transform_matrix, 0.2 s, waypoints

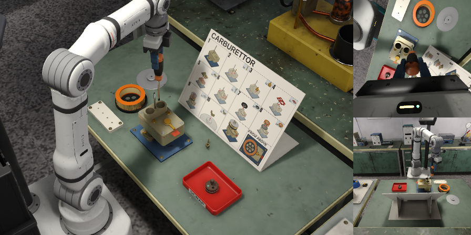R 452 164 284, -1 -1 -100, 80 60 -1, 31. Base. Camera -184 -829 1292, 40 55 -73, 81 -58 0
matrix: -0.601 0.799 -0.007 0.452 0.799 0.601 -0.007 0.164 -0.001 -0.010 -1.000 0.284; gripper: 0.031
base: 0.000 0.000 0.000

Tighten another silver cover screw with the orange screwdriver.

matrix: 0.084 0.996 -0.006 0.452 0.996 -0.084 -0.004 0.164 -0.004 -0.006 -1.000 0.279; gripper: 0.000
base: 0.001 0.000 0.001
